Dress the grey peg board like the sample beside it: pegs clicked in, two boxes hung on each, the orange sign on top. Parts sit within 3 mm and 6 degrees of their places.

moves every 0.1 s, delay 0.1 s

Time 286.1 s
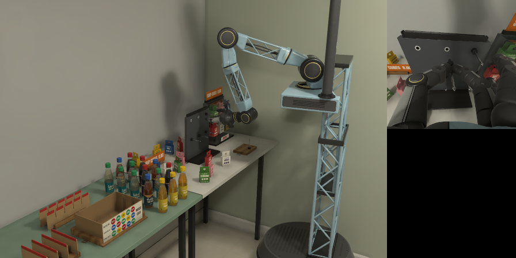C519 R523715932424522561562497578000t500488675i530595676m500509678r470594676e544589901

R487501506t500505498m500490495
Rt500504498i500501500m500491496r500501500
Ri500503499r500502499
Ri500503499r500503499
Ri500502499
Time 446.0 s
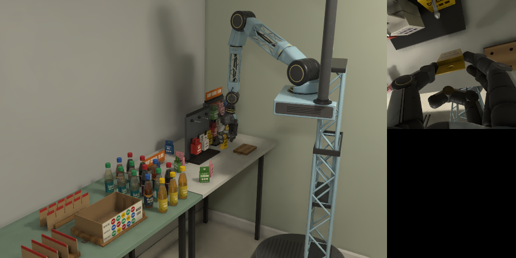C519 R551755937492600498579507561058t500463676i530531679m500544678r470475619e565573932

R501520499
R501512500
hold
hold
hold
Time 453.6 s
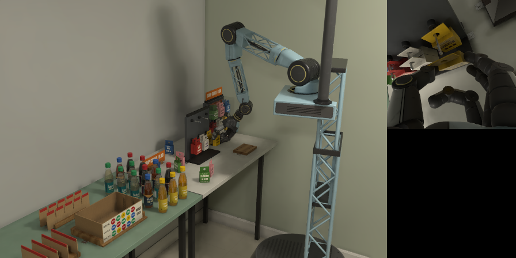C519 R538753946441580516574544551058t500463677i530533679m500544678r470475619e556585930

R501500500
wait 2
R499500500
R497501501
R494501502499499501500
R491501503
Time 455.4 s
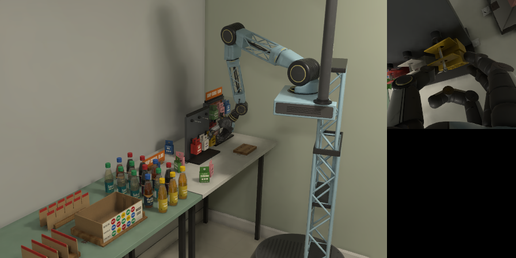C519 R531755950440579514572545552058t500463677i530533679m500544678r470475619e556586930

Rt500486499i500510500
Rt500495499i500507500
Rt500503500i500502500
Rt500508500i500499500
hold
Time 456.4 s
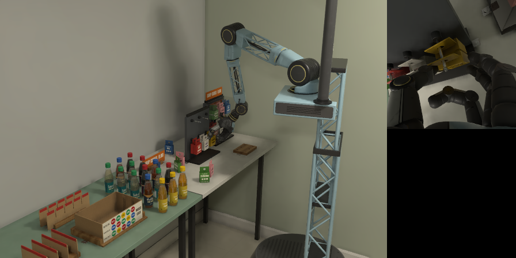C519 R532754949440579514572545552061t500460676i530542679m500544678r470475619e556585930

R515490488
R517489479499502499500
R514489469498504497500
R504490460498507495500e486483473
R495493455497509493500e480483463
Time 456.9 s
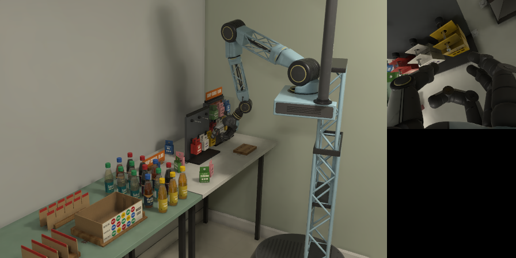C519 R539749939443581515575544548060t500461676i530542678m500544678r470475619e554578924

R493496465498508494500e482487466
R494498478499506496500e487492475
R496498486500504497500e491494482
R497498487500503497500e488495477
R496499485499503498500e479499462
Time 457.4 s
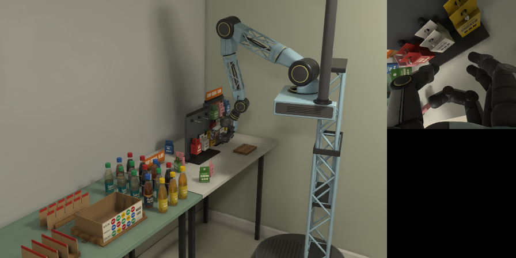C519 R536747925452586519584539538060t500461676i530542678m500544678r470475619e546574909

R495499485500503498500e473502448
R495498486500503498500e473503442
R496498487500503498500e474504439
R496498487501504498500e477507437
R496499486501504498500e480508436
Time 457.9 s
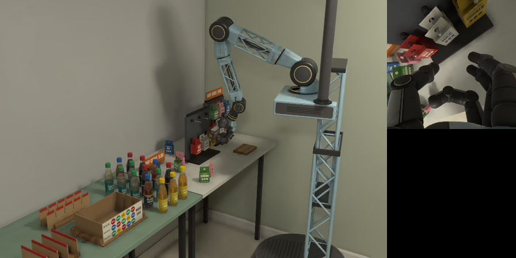C519 R534746917456587520587536533060t500461676i530542678m500544678r470475619e533576881

R496499485501503498500e484509438
R497499486501503498500e488509441
R497498487502503498500e492508444
R496498486502503498500e495507447
R496498485501504498500e497507447
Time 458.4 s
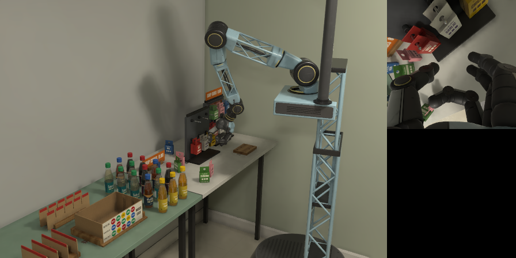C519 R531745910460589524590533528060t500461676i530542678m500544678r470475619e527580851

R496499484501504498500e499510440
R495499483502504498500e503514436
R494498481503504498500e507512437
R495498481503505498500e509509442
R495498481503505498500e512509447
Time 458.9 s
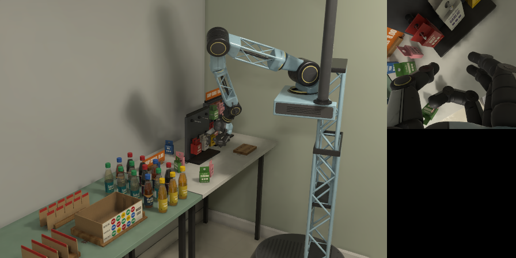C519 R529744901466589529593529522060t500461676i530542678m500544678r470475619e529585821

R495499480503505499500e515512444
R494500477503505499500e519515439
R493499475504505499500e522514441
R493499474504505500500e524511446
R493501473504506500500e527513447
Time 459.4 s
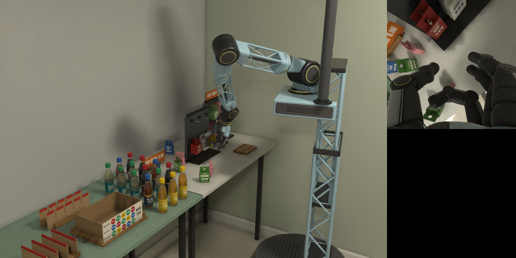C519 R526744889470588537595526515060t500461676i530542678m500544678r470475619e539591792

R492502471505507501500e532516443
R491502468505507502500e534515446
R491503465505507503500e537515448
R490504462506509504500e541515449
R489504458506510505500e543516453
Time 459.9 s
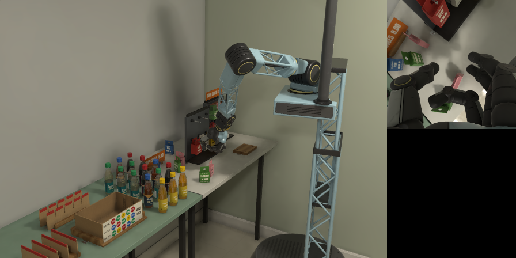C519 R521745872473584547596528505060t500461676i530542678m500544678r470475619e557598765

R489505453506510506500e543515458
R488505451506511508500
R488505451505512509500
R488505454503511509500e526507481
R490504464502508507500e515502490
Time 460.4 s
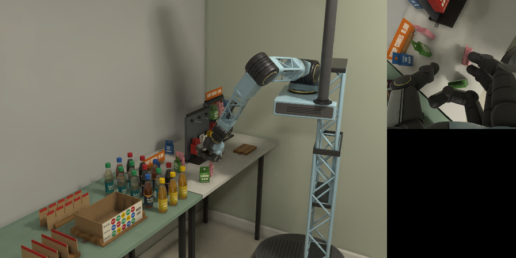C519 R515747847474575561590541488060t500461676i530542678m500544678r470475619e577604748

R493502477502505505500e506500496
R497501489501503503500e503499498
hold
R500500500
hold
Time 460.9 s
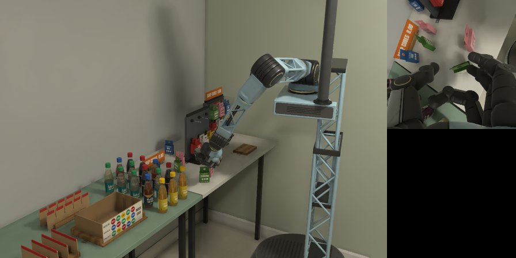C519 R512748839473572564587547483060t500461676i530542678m500544678r470475619e579604746

R500500500
R498505500
R497511500
R496520500500499500500e493517501
R496528500e489521503
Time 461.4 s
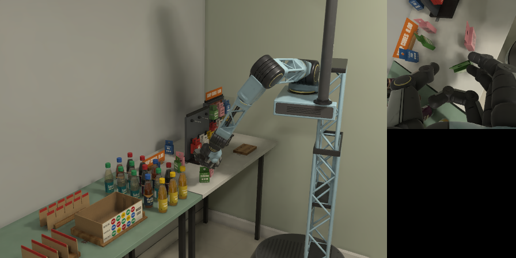C519 R511750838473572564587547483060t500461676i530542678m500544678r470475619e578606746

R497533499499499500500e488525504
R500533500e491527503
R501528501m500501500e493524503
R500522500e494519503
R500514500e498514501
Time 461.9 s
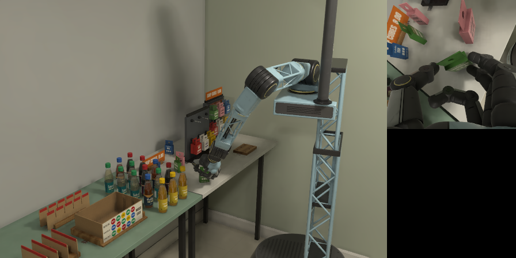C519 R510767838473572563587547484060t500461676i530542678m500544678r470475619e572620749

R500508499e499507500
Re500505500
hold
R501501501
hold
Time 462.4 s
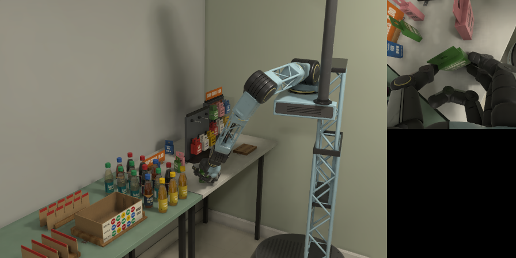C519 R510770838473572563587547484061t500461676i530543678m500544678r470475619e572623748

hold
hold
Rt500502500i500492500
hold
Ri500492500
Ri500492500
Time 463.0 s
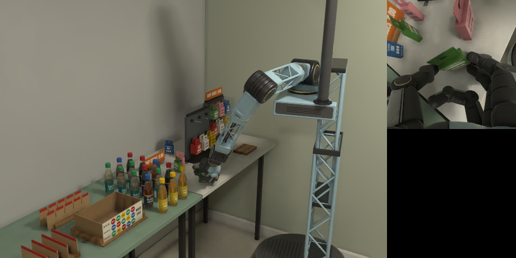C519 R510770838473573563587547484059t500462676i530537678m500544678r470475619e572623748

Rt500502499i500492500
Rt500503499i500492500
Rt500505498i500491499
Rt500506498i500490498
Rt500507498i500488497
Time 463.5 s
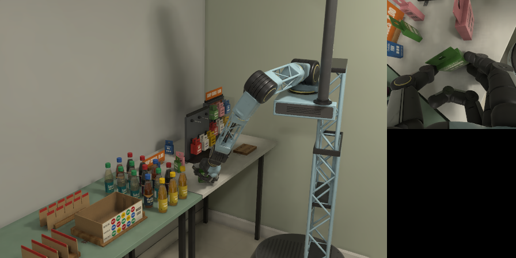C519 R510770838473573563587547484059t500462676i530533679m500544678r470475619e572623748

Rt500507498
hold
hold
R500494500
R500487500
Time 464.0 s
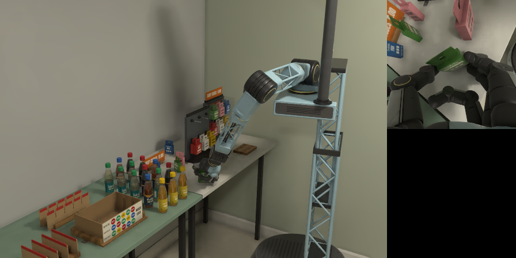C519 R510770838473573563587547484058t500463675i530533679m500544678r470475619e572622748

R500474500
R500464501
R500459505500499497500
R501462510500497493500
R500470515500495488500
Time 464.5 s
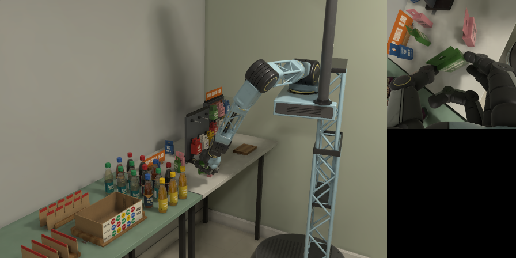C519 R510754839474574562588544485058t500463675i530533679m500544678r470475619e570602752

R501477519500494484500
R501481521499493483500
R501483522498493484500e465459556
R502484524497493485500e468463558
R502485526495493485500e472466559
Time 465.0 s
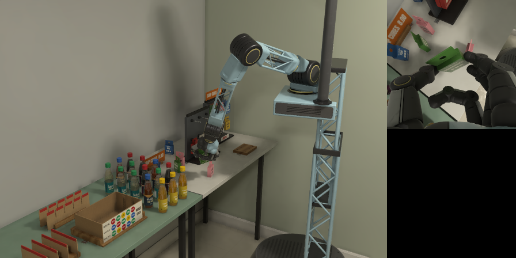C519 R511743849487580559598518497058t500463675i530533679m500545678r470475619e552579779

R502485532493492486500e477468560
R503486538491491488500e481470560
R505485543489491492500e486471556
R506484548488490497500e492474549
R506484546490490502500
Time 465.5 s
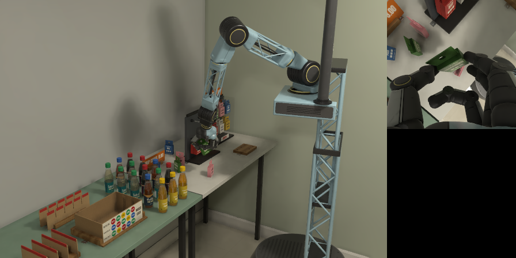C519 R513735868496589545599499512058t500463675i530533679m500545678r470475619e544564808

R507487539493491506500e503504488
R506489532495492509500e504522462
R505490527496493511500e502538451
R504490528498493513500
R504491529500493514500
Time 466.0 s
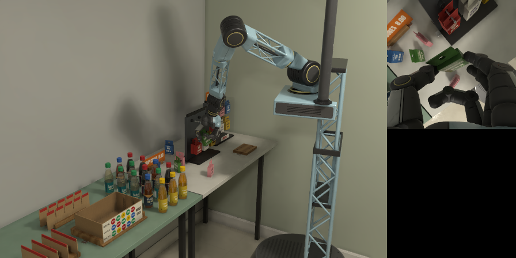C519 R516729887477592531595515527058t500463675i530533679m500545678r470474619e544575795

R504491529502492516500
R504491529503492517500
R505492528505492518500
R503494527505493517500
R498497523504495513500
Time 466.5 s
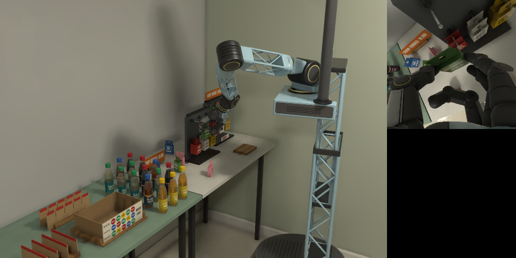C519 R518724902448580529583539541058t500463675i530533679m500545678r470474619e537604789

R494500519503496509500
R493502513502498505500
R493503507
R496502503
hold
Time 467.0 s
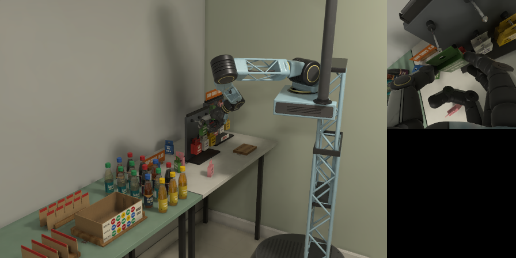C519 R515724909438573529576546546058t500463675i530533679m500545678r470474619e533612794

hold
hold
R498500500
R496501501
R493501502501501501500e501503499
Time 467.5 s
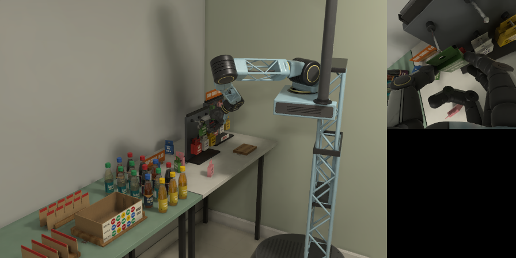C519 R514724909438573530576546546058t500463675i530533679m500545678r470474619e533612794

R491501504e501505497
R488501506
R486500508500501500500
R484500510
R484501510
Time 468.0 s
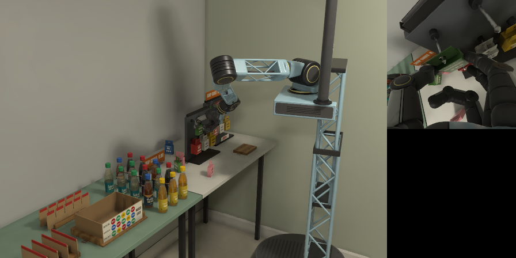C519 R507725913438572531576546545058t500463675i530533679m500545678r470474619e532612796

R486501509
R489501508
R494501505
R497501502
hold
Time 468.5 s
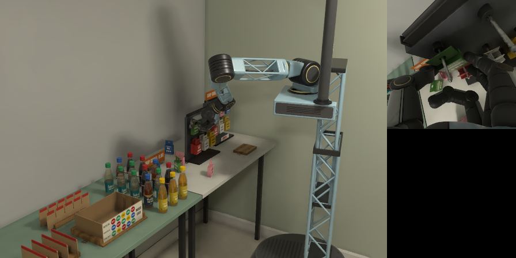C519 R502725916438572531576546545058t500463675i530533679m500545678r470474619e531612799

R500500500
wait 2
Rt500499500i500509500
Rt500499500
Rt500501500i500510500
Rt500501500i500508500
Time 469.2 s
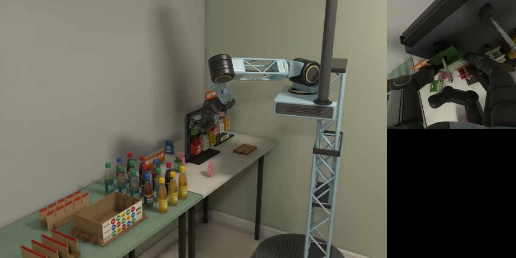C519 R502725916438572531576546545059t500463675i530540679m500545678r470474619e531612799

Rt500499501i500502500
Rt500498501i500499500
Rt500497501i500498499
hold
Rt500498500
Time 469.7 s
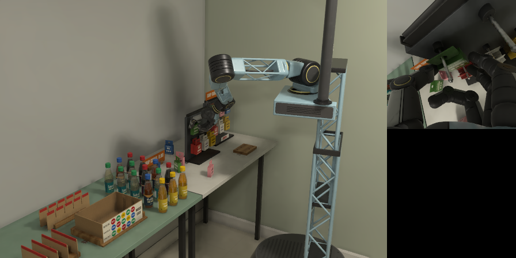C519 R502725916438572531576546545060t500461676i530543678m500545678r470474619e531612799

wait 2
R501499499t500499500
R503496497
R509493493e505499491
R516491489e507498486
R523492483500499499500e508492484
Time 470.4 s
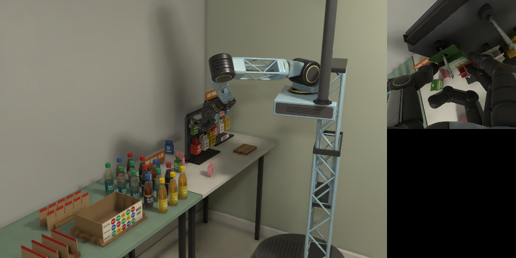C519 R505724914438572531576546545062t500460676i530542678m500545678r470474619e533611795

R525494479500499497500e511489481
R517498478500500492500
R504502478500500488500
R493505479500500484500
R487508480500500481500
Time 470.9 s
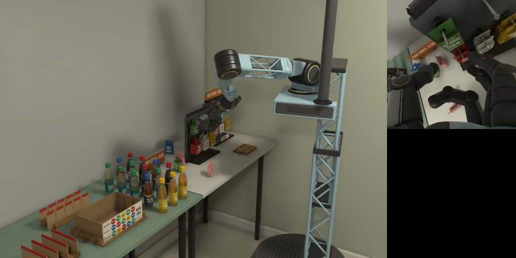C519 R512723903447579531581536546062t500460676i530542678m500545678r470475619e540599787

R485507481500500481500
R485506482500501482500
R488505485500501485500
R490503490500500488500
R495504491500500490500e498467535
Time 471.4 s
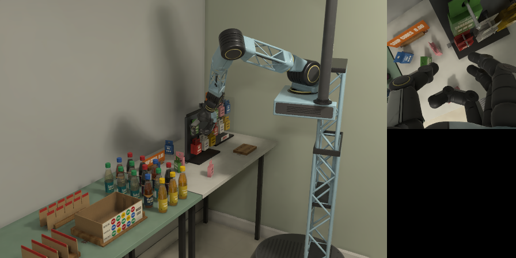C519 R506727894474591531588510546062t500460676i530542678m500545678r470474619e542576798

R495504491500500491500e497466544
R491502491500499493500e498472540
R491500493500499494500e500489515
R497501493500500494500e501506489
R499502491501500494500e502516474
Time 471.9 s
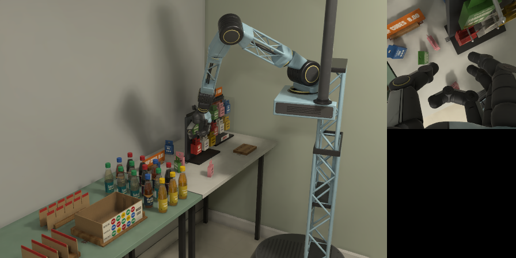C519 R503728890486594532589498546062t500460676i530542678m500545678r470474619e542568808

R499503492501500494500e502522469
R501501493502500494500e505523466
R513497487506499495500e514517459
R527494480510499496500e523507455
R538491477512498499500e530498456
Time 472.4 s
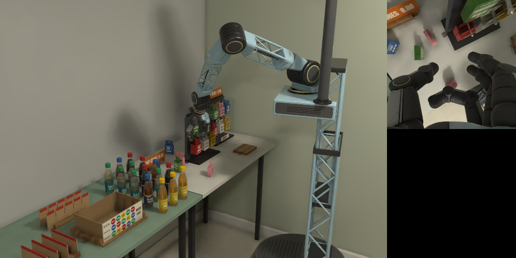C519 R506728884495593537587486547062t500460676i530542678m500545678r470474619e547576789

R542489478513497501500e536496454
R543490479513497502500e539501452
R540493479512497503500e538506454
R529500485507496504500e518494485
R516505492501495505500e493477525
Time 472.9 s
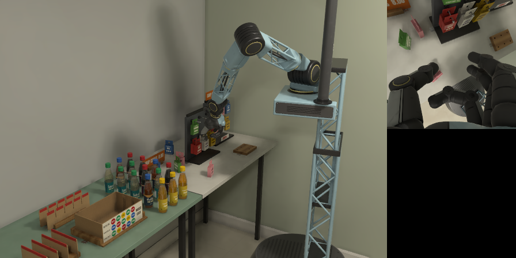C519 R527723872489582556586479547062t500460676i530542678m500545678r470474619e563572771

R507508496497495506500
R505508498496496506500
R502508495495496506500
R498509496495495506500e477488549
R498509497494495506500e480495542
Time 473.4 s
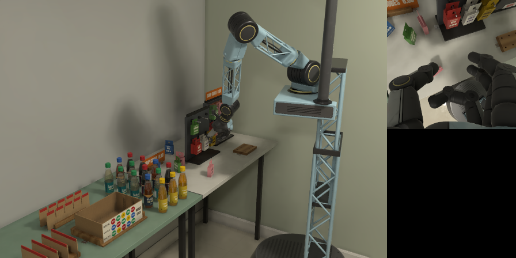C519 R530727869475583550583491555062t500460676i530542678m500545678r470474619e551561798

R498512497493494507500e477501545
R498516495491493509500e473509547
R498519495489491511500e470519548
R497520494488490512500
R498521494488490513500
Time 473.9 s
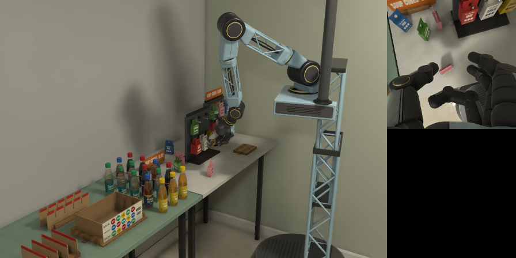C519 R528735867456583534575512565062t500460676i530542678m500545678r470474619e538567820

R498521495488491513500
R498521495488490512500
R498520496489490512500e475548547
R499518497491492510500e481544539
R500513498494495508500
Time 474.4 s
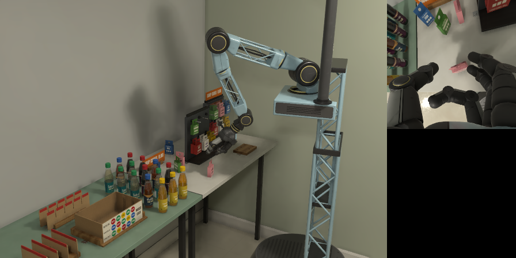C519 R526745863435576509557541571062t500460676i530542678m500545678r470474619e524589842

R500508499496496505500
hold
hold
hold
hold
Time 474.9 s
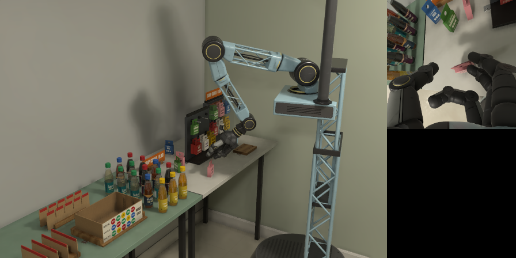C519 R525748862431572503552547571062t500460676i530542678m500545678r470474619e523595846

R500506499
R500512499
R500522498e494522497
R500529498e493530497
R500533499e493534498
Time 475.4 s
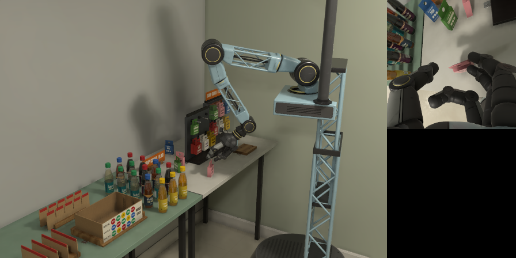C519 R525755861431572503552547571062t500460676i530542678m500545678r470474619e521604846

R500532500e495535500
R501528500e496529500
R501522500
R501514500
R500507500
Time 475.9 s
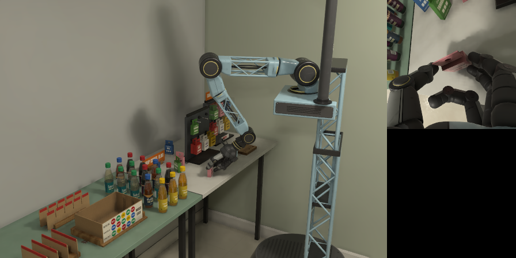C519 R525769861431572503552547571062t500460676i530542678m500545678r470474619e519619846

R500503500500501499500
hold
hold
hold
Rt500504500i500492500
hold
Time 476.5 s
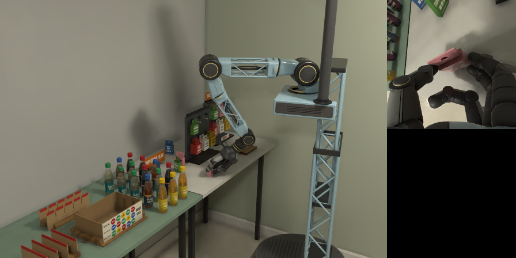C519 R525771861431572503553547571062t500460676i530542678m500545678r470474619e519619846

Ri500492500
Ri500493500
Rt500502500i500492500
Rt500503500i500491499
Rt500504499i500490499
